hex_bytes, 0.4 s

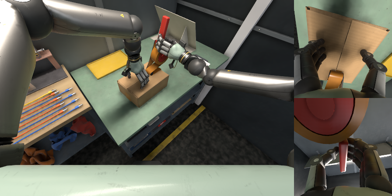R 77 326 596, -64 -14 75, -74 -14 -66, 16, tips 0 -17 144, 23 18 147, 0 16 146, -23 15 146. L -63 502 477, 1 100 -1, -81 1 58, 93, tips 0 56 145, 23 -54 146, 0 -54 146, -23 -54 146. Base. Head 0 55. Camera 623, 0 82 57, 100 0 0

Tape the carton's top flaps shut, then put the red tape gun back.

80B82A7E0800800800FE980080080080080080080080080080080080080781F6AF80E8057E23C28007F47FA8008008008008008008007FA80C800800800800800
